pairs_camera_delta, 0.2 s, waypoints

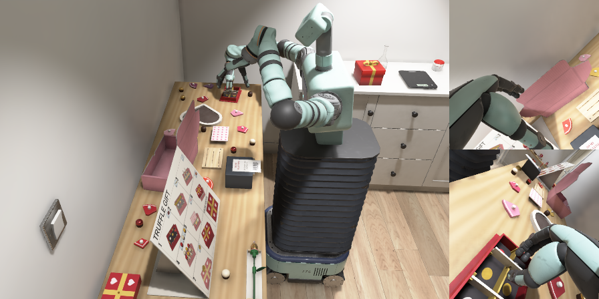R 30 -331 2114, 0 83 56, -25 54 -80, 23, tips 13 18 105, 20 54 105, 5 54 105. L 32 -230 1353, 0 79 61, 100 4 -4, 81, tips 13 10 103, 18 -89 104, 3 -90 105. Base. Camera 1874, 0 -79 -61

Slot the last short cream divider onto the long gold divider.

R: position x=+1 y=-7 z=+3 rotation rx=+2.0 ry=-1.2 rz=-0.6 grip=-5 thumb thumb_x=+0 thumb_y=+6 thumb_z=+0 index index_x=+0 index_y=+0 index_z=+0 middle middle_x=+0 middle_y=-1 middle_z=+0 | L: position x=+0 y=+0 z=+0 | base forward=+0 left=+0 turn_left=+0.0
